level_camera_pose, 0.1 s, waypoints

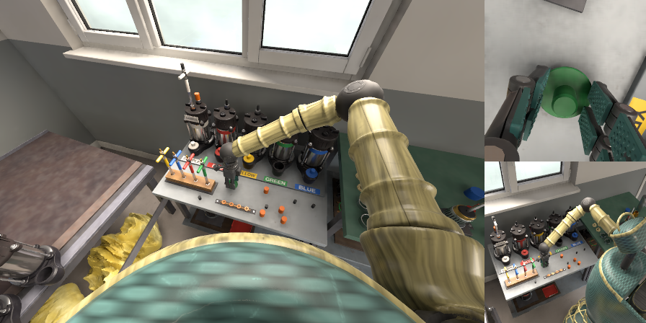R -54 785 512, 1 100 0, 29 0 96, 44. Base. Camera 823, 0 77 64, 100 0 0
R487696378501600500529500596044 B500500500

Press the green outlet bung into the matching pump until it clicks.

R487696378500600500530500596044
